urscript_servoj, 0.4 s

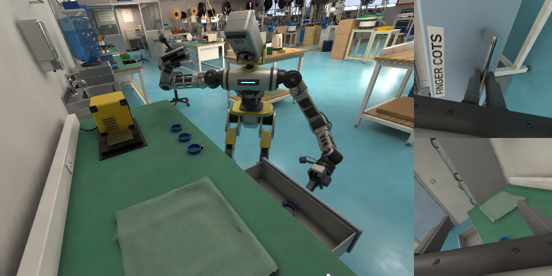R joints 39 84 11 129 85 -52 -137, 412 -272 529, 91 41 -7, 38 -89 -26, 110. L joints 11 35 -5 86 -103 44 -143, 561 289 38, 74 -49 -45, -33 33 -89, 11. Torso joints 197. Camera 1163 120 663, -80 -30 -52, -30 95 -8
servoj([0.6849, 1.4607, 0.1922, 2.2565, 1.4853, -0.9058, -2.3858]) # right
rq_move(0) # right
servoj([0.1987, 0.6108, -0.0937, 1.5076, -1.7972, 0.7726, -2.4978]) # left
rq_move(230) # left
set_torso([0.197])

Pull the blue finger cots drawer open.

servoj([0.6847, 1.4598, 0.1933, 2.2575, 1.4837, -0.9079, -2.3846]) # right
servoj([-0.0810, 0.7279, 0.1460, 1.6003, -1.5579, 0.8331, -2.6733]) # left
rq_move(255) # left
